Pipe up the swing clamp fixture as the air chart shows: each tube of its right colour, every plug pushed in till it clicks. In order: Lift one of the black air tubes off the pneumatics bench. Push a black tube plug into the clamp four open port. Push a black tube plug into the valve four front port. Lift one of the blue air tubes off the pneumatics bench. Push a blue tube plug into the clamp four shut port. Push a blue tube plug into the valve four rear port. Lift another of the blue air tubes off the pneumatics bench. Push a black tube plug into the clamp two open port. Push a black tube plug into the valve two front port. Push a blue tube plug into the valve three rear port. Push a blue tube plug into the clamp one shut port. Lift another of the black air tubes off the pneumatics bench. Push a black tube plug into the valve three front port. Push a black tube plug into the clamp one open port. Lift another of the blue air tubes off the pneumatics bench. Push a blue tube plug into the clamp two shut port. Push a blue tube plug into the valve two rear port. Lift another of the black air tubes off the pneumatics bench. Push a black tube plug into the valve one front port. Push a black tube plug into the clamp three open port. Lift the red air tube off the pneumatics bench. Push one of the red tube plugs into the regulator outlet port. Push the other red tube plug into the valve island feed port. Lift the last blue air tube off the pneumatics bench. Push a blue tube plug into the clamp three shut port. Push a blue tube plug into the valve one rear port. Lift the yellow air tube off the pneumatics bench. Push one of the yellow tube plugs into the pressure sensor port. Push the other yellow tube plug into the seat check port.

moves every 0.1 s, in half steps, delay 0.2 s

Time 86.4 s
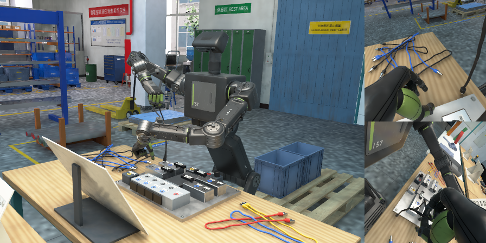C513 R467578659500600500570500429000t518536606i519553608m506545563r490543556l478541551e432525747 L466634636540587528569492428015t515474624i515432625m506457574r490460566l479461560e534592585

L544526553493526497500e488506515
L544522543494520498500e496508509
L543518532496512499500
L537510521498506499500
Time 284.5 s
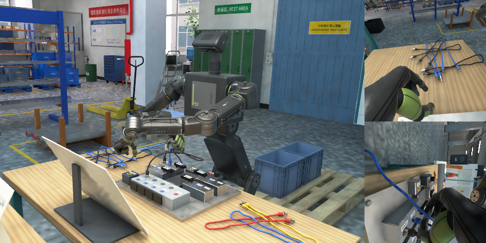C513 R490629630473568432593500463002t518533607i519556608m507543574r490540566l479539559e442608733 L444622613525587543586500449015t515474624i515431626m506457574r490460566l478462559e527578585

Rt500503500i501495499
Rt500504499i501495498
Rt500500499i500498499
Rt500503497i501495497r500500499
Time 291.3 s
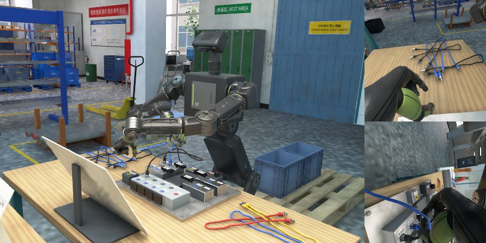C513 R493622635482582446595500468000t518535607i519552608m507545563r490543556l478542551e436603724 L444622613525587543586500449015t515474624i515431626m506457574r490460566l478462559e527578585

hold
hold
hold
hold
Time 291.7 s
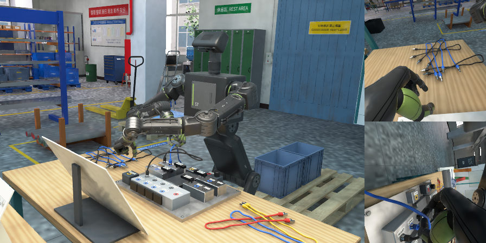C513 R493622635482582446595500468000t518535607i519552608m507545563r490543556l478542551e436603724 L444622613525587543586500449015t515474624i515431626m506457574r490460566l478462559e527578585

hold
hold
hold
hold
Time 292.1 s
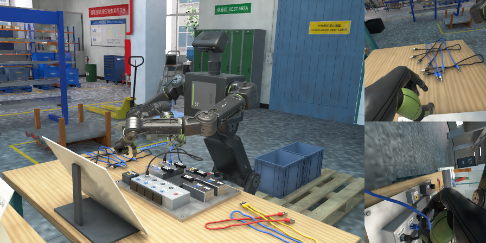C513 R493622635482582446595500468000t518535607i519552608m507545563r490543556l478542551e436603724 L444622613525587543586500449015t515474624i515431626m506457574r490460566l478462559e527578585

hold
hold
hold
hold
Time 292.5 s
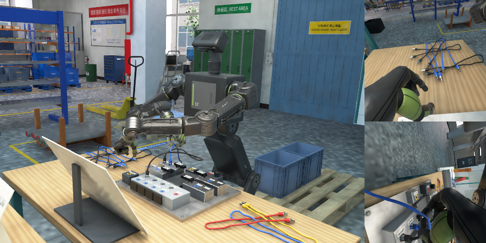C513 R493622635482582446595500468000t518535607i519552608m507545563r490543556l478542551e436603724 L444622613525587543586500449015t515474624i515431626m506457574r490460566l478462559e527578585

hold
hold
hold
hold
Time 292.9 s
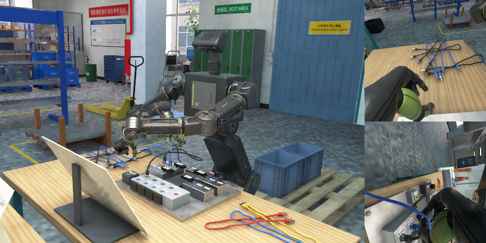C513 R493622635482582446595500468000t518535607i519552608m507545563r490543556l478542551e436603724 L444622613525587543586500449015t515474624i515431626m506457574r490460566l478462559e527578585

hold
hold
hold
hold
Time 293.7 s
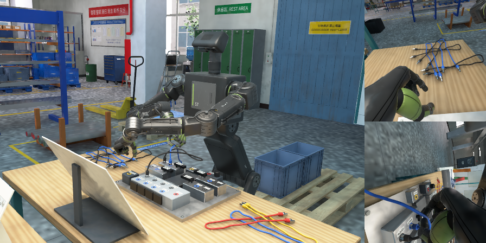C513 R493624633480579441595500468000t518535607i519552608m507545563r490543556l478542551e438606727 L444622613525587543586500449015t515474624i515431626m506457574r490460566l478462559e527578585

R499520487483500506500t501505497i501497497m500500502r499499502l500499501
Rt500501499i500504499m500499505r500499503l500499502
Rt500497500i499509500m499500508r500497508l501498507
Ri499509501r500499505
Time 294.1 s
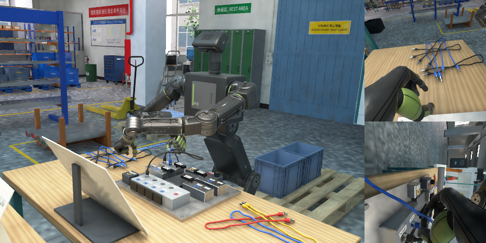C513 R492630629476568430595499467000t518536606i519552607m507545564r490543557l478541552e442608731 L444622614525587543586500449015t515474624i515431626m506457574r490460566l478462559e526578585

Rt500496501i499507501m500500503
Rt500499500i499502500m500500502r500500502l500500502
Rm500500502
Rm500500502r500500502
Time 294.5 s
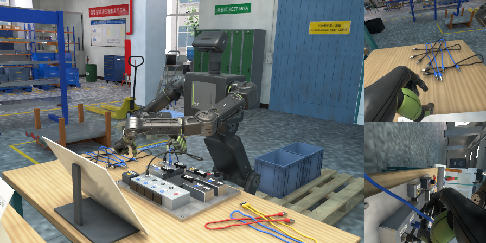C513 R492630629476568430595499468006t518532607i518562608m506545571r490541563l479540558e442608731 L444622614525587543586500449015t515474624i515431626m506457574r490460566l478462559e527578585

Rr500500502
Rm500500501
Rm500499501
hold
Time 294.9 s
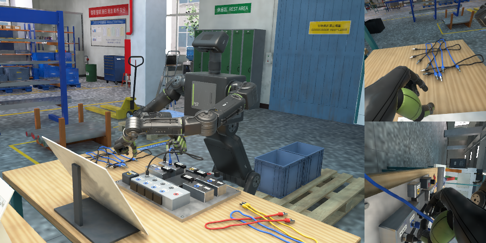C513 R492630629476568430595499468006t518532606i518562608m506544573r490541565l478540559e442608731 L444622613525587543586500449015t515474624i515431626m506457574r490460566l478462559e527578585

hold
Rm500500501
hold
hold
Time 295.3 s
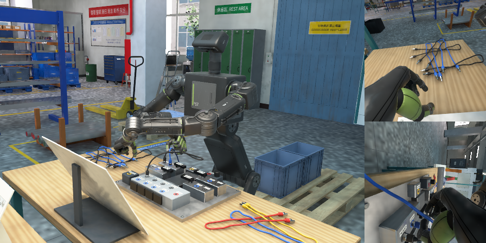C513 R492630629476568430595499468006t518532606i518562608m506543574r490541566l478540559e442608731 L444622613525587543586500449015t515474624i515431626m506457574r490460566l478462559e527578585

hold
hold
hold
hold
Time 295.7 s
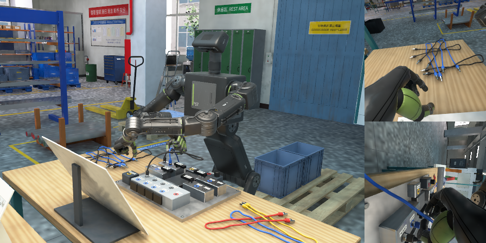C513 R492630629476568430595499468006t518532606i518562608m506543574r490541566l478540559e442608731 L444622613525587543586500449015t515474624i515431626m506457574r490460566l478462559e527578585

hold
hold
hold
hold
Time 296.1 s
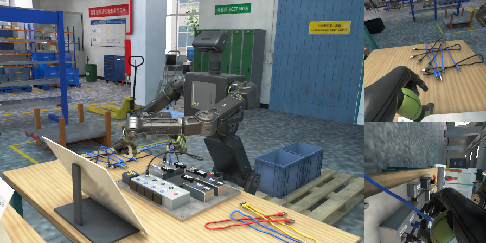C513 R492630629476568430595499468006t518532606i518562608m506543574r490541566l478540559e442608731 L444622613525587543586500449015t515474624i515431626m506457574r490460566l478462559e527578585

hold
hold
hold
hold
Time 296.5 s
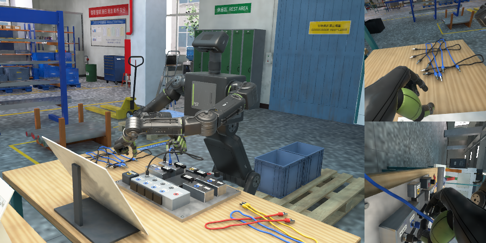C513 R492630629476568430595499468006t518532606i518562608m506543574r490541566l478540559e442608731 L444622614525587543586500449015t515474624i515431626m506457574r490460566l478462559e527578585

hold
hold
hold
hold
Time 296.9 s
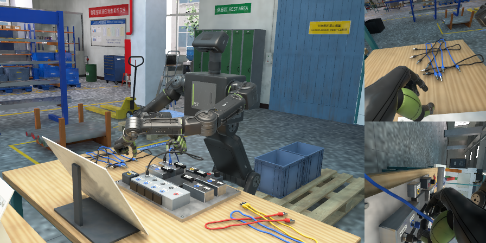C513 R492630629476568430595499468006t518532606i518562608m506543574r490541566l478540559e442608731 L444622614525587543586500449015t515474624i515431626m506457574r490460566l478462559e527578585

hold
hold
hold
hold
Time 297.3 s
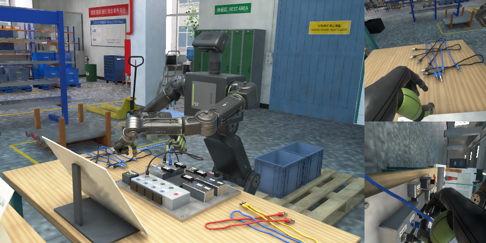C513 R492630629476568430595499468006t518532606i518562608m506543574r490541566l478540559e442608731 L444622614525587543586500449015t515474624i515431626m506457574r490460566l478462559e527578585

hold
hold
hold
hold
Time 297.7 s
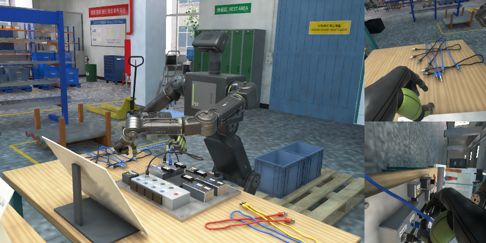C513 R492630629476568430595499468006t518532606i518562608m506543574r490541566l478540559e442608731 L444622614525587543586500449015t515474624i515431626m506457574r490460566l478462559e527578585

hold
hold
hold
hold
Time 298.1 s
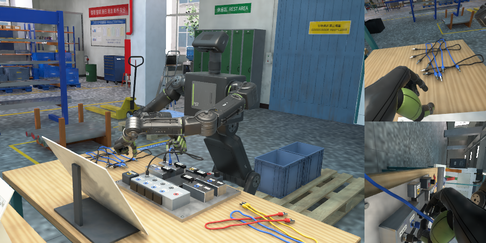C513 R492630629476568430595499468006t518532606i518562608m506543574r490541566l478540559e442608731 L444622614525587543586500449015t515474624i515431626m506457574r490460566l478462559e527578585

hold
hold
hold
hold
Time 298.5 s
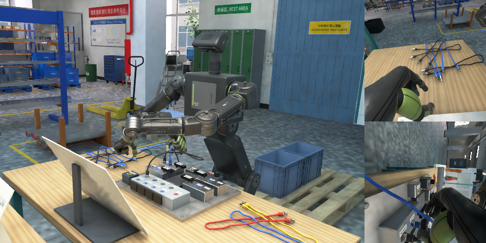C513 R492630629476568430595499468006t518532606i518562608m506543574r490541566l478540559e442608731 L444622614525587543586500449015t515474624i515431626m506457574r490460566l478462559e527578585

hold
hold
hold
hold
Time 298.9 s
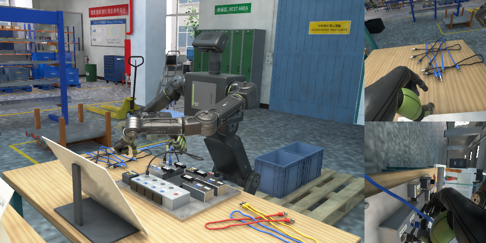C513 R492630629476568430595499468006t518532606i518562608m506543574r490541566l478540559e442608731 L444622614525587543586500449015t515474624i515431626m506457574r490460566l478462559e527578585

hold
hold
hold
hold
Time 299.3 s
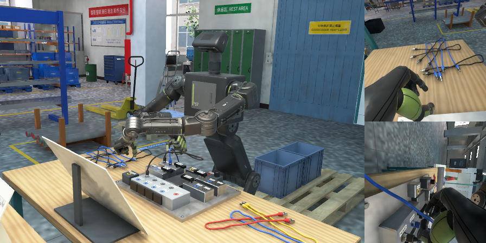C513 R492630629476568430595499468006t518532606i518562608m506543574r490541566l478540559e442608731 L444622614525587543586500449015t515474624i515431626m506457574r490460566l478462559e527578585

hold
hold
hold
hold
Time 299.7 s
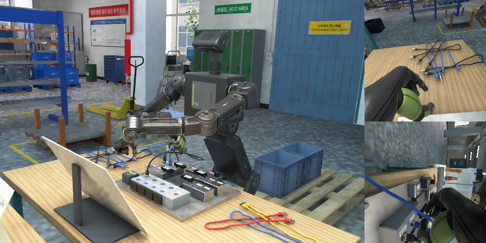C513 R492630629476568430595499468006t518532606i518562608m506543574r490541566l478540559e442608731 L444622614525587543586500449015t515474624i515431626m506457574r490460566l478462559e527578585

Rt500504500i501495500
hold
Rt500504500i501495500
Ri500495500
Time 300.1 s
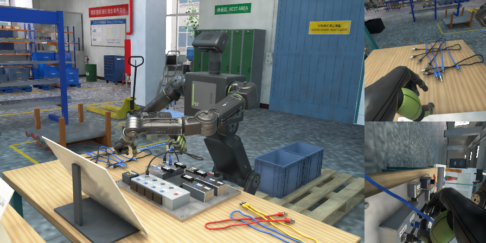C513 R492630629476568430595499468002t518534606i518560608m506543574r490541566l478540559e442608731 L444622614525587543586500449015t515474624i515431626m506457574r490460566l478462559e527578585

Ri500495500
Rt500496500i501495500
Ri501495499
Ri501495498
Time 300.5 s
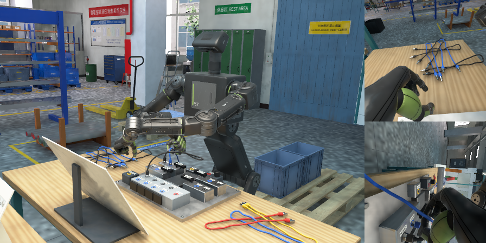C513 R492630629476568430595499468000t518537606i519554608m506543574r490541566l478540559e442608731 L444622614525587543586500449015t515474624i515431626m506457574r490460566l478462559e527578585

Rt500501500i500499499
Rt500505499i500498499m500500498r500500499l501500499
Rt500507497i500496498m500500497r500500497l501500497
Rt501507497i501496497m500500497
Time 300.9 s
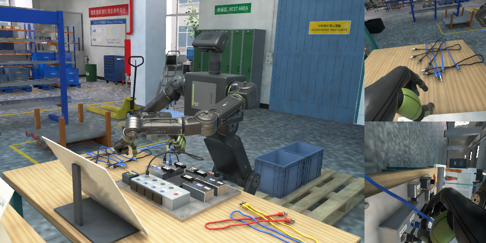C513 R492630629476568430595499468000t518535606i520549607m506543574r490541566l479540559e442608731 L444622614525587543586500449015t515474624i515431626m506457574r490460566l478462559e527578585

Rt501506498i501495497m500500497r500500497l500500498
Rt501506498m500500497r500500497l500500498
Rm500500497l500500498
Ri500495497m500500497r500500497l501501498
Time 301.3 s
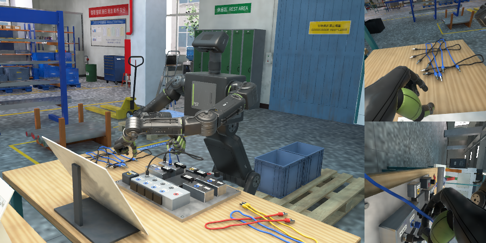C513 R492630629476568430595499468000t518538605i520548606m506544570r490541562l479540556e442608731 L444622613525587543586500449015t515474624i515431626m506457574r490460566l478462559e527578585

Rm500500497l501501498
Rt501506498m500500497r500501497l500501498
R506494502503500499500m500500497l500500498
R507490505507498498500r500501498l500501498
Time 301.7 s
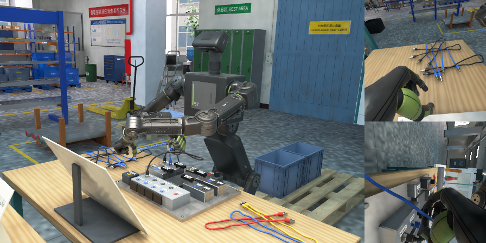C513 R492630629476568430595499468000t518538605i521548606m506544566r490541559l479541553e442608731 L444622614525587543586500449015t515474624i515431626m506457574r490460566l478462559e527578585

R506488507507498498500t501506497i500494496m500501498l500501499
R506490507507498498500r499501499
R506490507507498498500i500494496m500501499r499501499
R507488509507498498500
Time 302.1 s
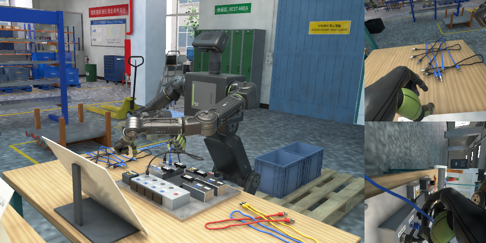C513 R493628630478571433595499468000t517538606i520548607m506544563r490542557l479542551e440607729 L444622613525587543586500449015t515474624i515431626m506457574r490460566l478462559e527578585

R507488509507498498500r500501499
R507490509507498498500
R507490509507498498500
R506488507507498498500
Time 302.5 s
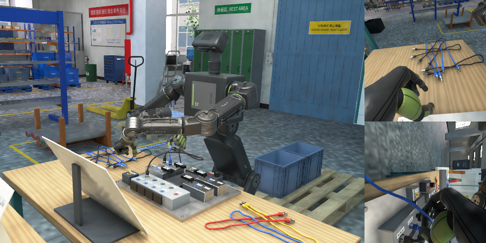C513 R493626632480574436595500470000t517538606i520548607m506545563r490543556l478542551e439606727 L444622613525587543586500449015t515474624i515431626m506457574r490460566l478462559e527578585

R504488506507498498500
R503488508507498498500
R505488508505498498500
R505488508505498498500
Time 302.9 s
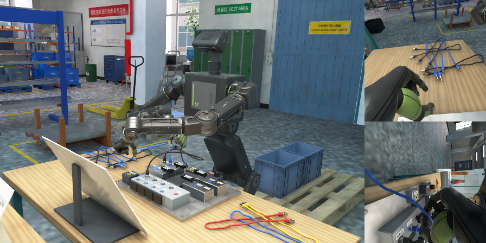C513 R494624633482578440596500471000t517538606i520548607m506545563r490543556l478542551e437604725 L444622613525587543586500449015t515474624i515431626m506457574r490460566l478462559e527578585

R505488508507498498500
R503488508507498498500
R505488508507498498500
R504488506507498498500
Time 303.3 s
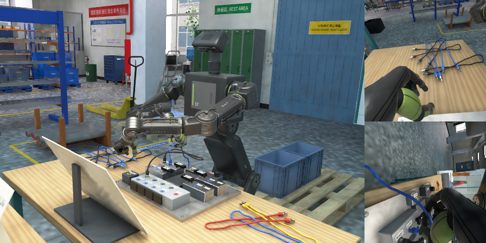C513 R495622635484581444596500473000t517538606i520548607m506545563r490543556l478542551e436602723 L444622613525587543586500449015t515474624i515431626m506457574r490460566l478462559e527578585

R504488506507498498500
R503488508507498498500
R505486508507498498500
R505486508507498498500
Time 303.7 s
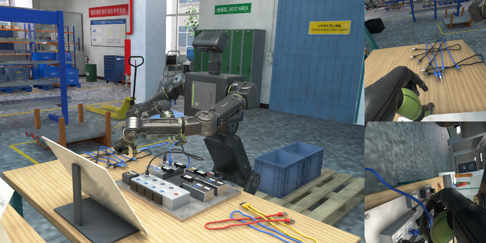C513 R495620636487585448597500474000t517538606i520548607m506545563r490543556l478542551e434601721 L444622613525587543586500449015t515474624i515431626m506457574r490460566l478462559e527578585

R503488508507498498500
R503488508507498498500
R504488506507498498500
R504488506507498498500
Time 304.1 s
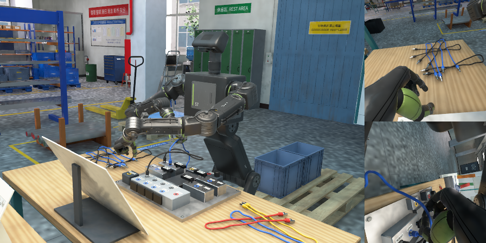C513 R495618638488587452597500476000t517538606i520548607m506545563r490543556l478542551e433599719 L444622613525587543586500449015t515474624i515431626m506457574r490460566l478462559e527578585

R504490506504498500500
hold
hold
R502496501502500501500
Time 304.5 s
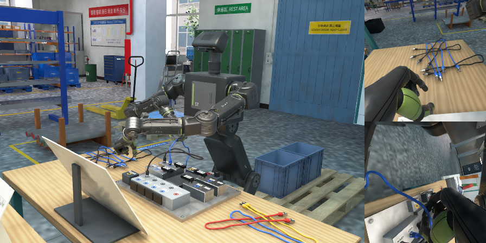C513 R496617639490589456597499477000t517538606i520548607m506545563r490543556l478542551e432598717 L444622613525587543586500449015t515474624i515431626m506457574r490460566l478462559e527578585

hold
R502498501500500500500
hold
hold
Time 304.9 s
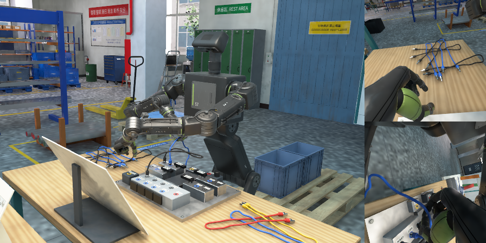C513 R496617639490589456597500477000t517538606i520548607m506545563r490543556l478542551e432597717 L444622613525587543586500449015t515474624i515431626m506457574r490460566l478462559e527578585

hold
hold
hold
hold
